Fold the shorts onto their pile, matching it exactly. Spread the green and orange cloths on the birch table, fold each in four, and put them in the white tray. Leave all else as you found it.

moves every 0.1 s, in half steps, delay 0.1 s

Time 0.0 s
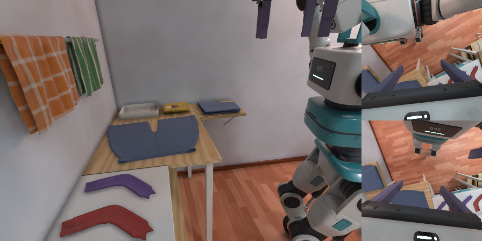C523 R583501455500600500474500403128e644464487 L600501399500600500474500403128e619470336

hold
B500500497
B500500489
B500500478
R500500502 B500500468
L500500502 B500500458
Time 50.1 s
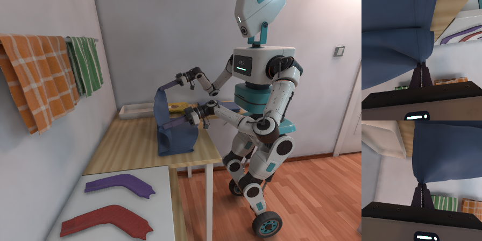C523 R463571553407531482519500402004e561593615 L474598464405527483518500402004e581584414

R456482492 L480492495
R454486492500498500500 L478492495500498500500
R452486492 L480494497
R454488492 L482494497
R460490492500498502500 L484494497500500498500
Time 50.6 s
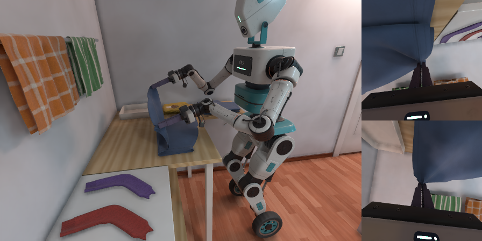C523 R450566551407532482519500402004e551589610 L468596463406528481520500402004e577583416

R472492493 L486496497
R482494497 L492498498500498498500
R490504500
R498510500 L500502500
R502518500 L500504500
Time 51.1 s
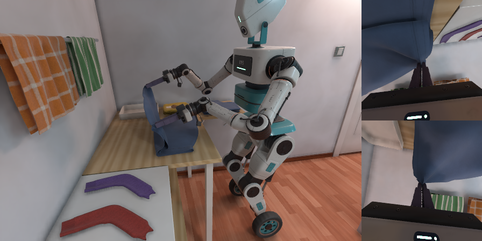C523 R443565549407531481520500402004e547587608 L465595462407530480521500402004e575582417

R504524500 L500506500
R504528502 L500506500
R504526502 L500506500
R506524502 L502504500
R510522502 L506504502500502502500
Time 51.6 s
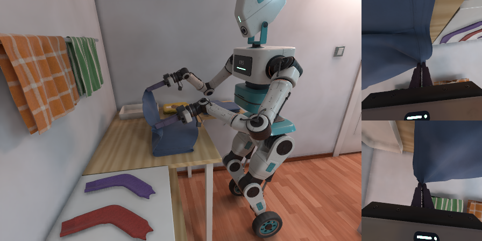C523 R444571550407531481520500402004e551590608 L465596462407529480521500402004e575582417

R516522503 L510506502
R520522505500502500500 L512506501
R524524505 L512506503
R526524505 L514506503500500502500e506500494
R528524505 L516508503500502502500
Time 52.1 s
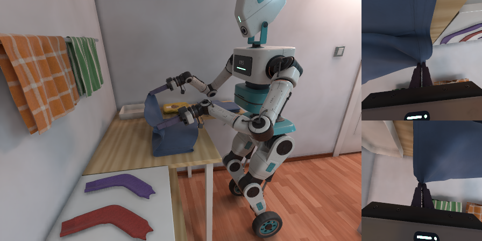C523 R448578551407531482519500402004e557594610 L467598463406529481520500402004e578584416

R528524505500502500500 L516508501
R528526505e529510513 L516510501
R528528507 L516510503500502502500
R530530507 L518512505
R530530507500502500500 L520514503498502502500
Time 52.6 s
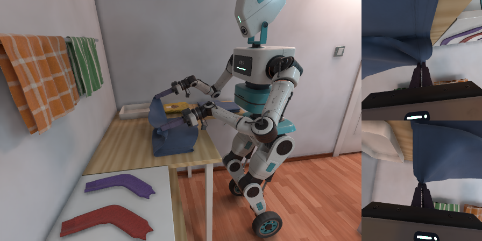C523 R456585552407531482519500402004e565597614 L472600463405527483518500402004e580584415

R532530507 L520516503
R534532506 L520516505500502500500
R536534506500502500500 L522518505500504500500
R534532506 L520516503
R522518505 L512510501
